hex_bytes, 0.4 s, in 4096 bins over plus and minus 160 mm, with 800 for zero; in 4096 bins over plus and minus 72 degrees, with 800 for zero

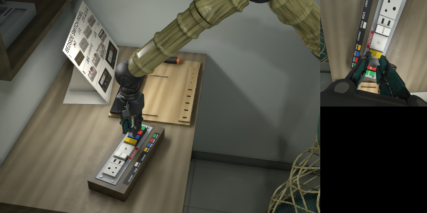R -96 968 1007, 0 100 0, -92 0 39, 24. Base. Camera 1868, 0 65 76, 100 0 0

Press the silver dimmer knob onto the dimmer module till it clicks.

A25812804800800800FFF800800800
